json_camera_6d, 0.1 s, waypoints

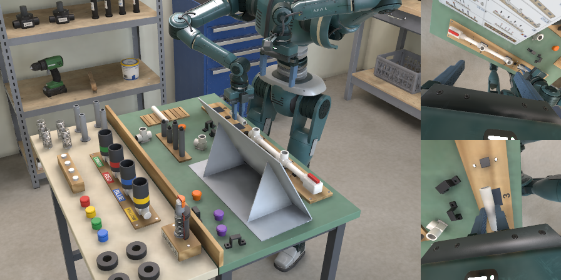R 109 -97 1937, -1 84 54, 88 -25 41, 20. L 217 -204 1589, -1 85 52, -69 -38 61, 110. Base. Camera 997, 1 -85 -52
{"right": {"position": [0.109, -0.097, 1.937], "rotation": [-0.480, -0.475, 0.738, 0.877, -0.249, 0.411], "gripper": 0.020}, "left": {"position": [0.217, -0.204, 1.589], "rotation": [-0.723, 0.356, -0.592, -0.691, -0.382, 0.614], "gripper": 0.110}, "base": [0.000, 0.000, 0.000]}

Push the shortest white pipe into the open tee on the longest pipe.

{"right": {"position": [0.123, -0.082, 1.932], "rotation": [-0.469, -0.468, 0.749, 0.883, -0.237, 0.405], "gripper": 0.000}, "left": {"position": [0.216, -0.204, 1.589], "rotation": [-0.723, 0.356, -0.592, -0.691, -0.382, 0.614], "gripper": 0.110}, "base": [0.000, 0.000, 0.000]}
